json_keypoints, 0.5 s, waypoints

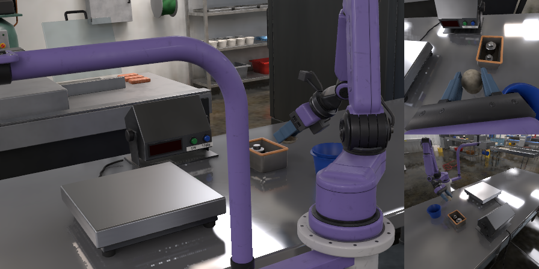R 405 -170 134, 72 26 -64, 34 -94 -1, 43. Camera -648 597 521, 86 -43 -28, -46 -88 -6
{"arm": {"points": [318.6, -202.0, 210.6, 394.7, -140.5, 134.1, 416.1, -200.0, 133.8]}}

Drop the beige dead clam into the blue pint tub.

{"arm": {"points": [285.2, -294.0, 199.6, 375.1, -260.6, 122.6, 379.0, -313.8, 122.6]}}
